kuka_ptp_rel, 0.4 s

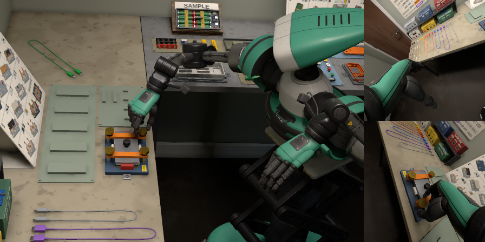R joints 56 62 -34 121 62 -77 25, 523 -217 59, 1 0 -100, 94 34 1, 22, tips 14 21 124, 15 73 125, 6 44 72, -10 41 63, -21 40 57. L joints 116 91 -59 127 95 -95 36, 399 327 258, 0 -1 -100, -100 1 0, 96, tips 15 12 123, 21 -106 124, 4 -106 125, -13 -107 122, -28 -104 102. Torso joints 172. Base. Camera 1270 1199 1247, -43 -69 -58, -88 47 10

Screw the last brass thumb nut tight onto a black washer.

R: PTP_REL {A1 0.64, A2 -0.19, A3 0.17, A4 -0.10, A5 0.40, A6 -0.67, A7 -0.07}
R: GRIP(24.2)
R: SET_thumb({thumb_x 1.1, thumb_y -3.8, thumb_z 0.5})
R: SET_index({index_x 0.1, index_y 3.7, index_z 0.0})
R: SET_ring({ring_x 0.1, ring_y -0.2, ring_z 1.1})
R: SET_little({little_x -0.5, little_y -1.1, little_z 1.8})
